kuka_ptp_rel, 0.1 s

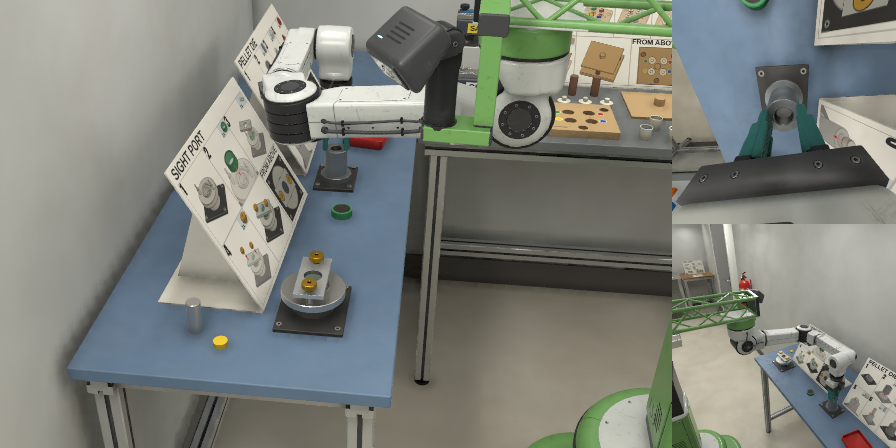R joints -5 83 88 93 -83 -92 -8, 690 -333 92, 0 0 -100, 98 19 0, 35. Torso joints 403. Base. Camera 386 1272 886, 16 -84 -52, -98 -19 0

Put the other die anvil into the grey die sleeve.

PTP_REL {A1 -0.81, A2 0.57, A3 -0.70, A4 1.00, A5 -0.65, A6 -0.81, A7 -0.16}
GRIP(48.5)
